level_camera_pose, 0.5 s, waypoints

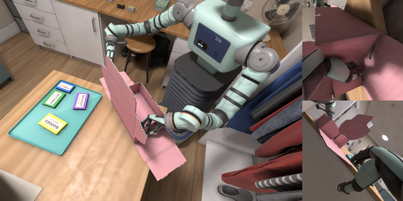R -139 588 655, -2 78 -63, 2 -63 -78, 59, tips 13 4 104, 18 75 105, 3 76 105. L 55 578 259, -52 72 -45, 61 -6 -79, 0, tips 15 -31 104, 18 -42 105, 4 -41 103. Base. Camera 1439, 11 80 59, 99 -14 0
R465647414498578437502437422059t500500500i500500500m500500500 L514644315448572455561494421000t500500500i500500500m500500500 B500500500

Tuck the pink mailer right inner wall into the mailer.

R470659399500572431500431428066t500496500i500504500m500502500 L513646315448572454561494421000t502482493i499505498m500503499
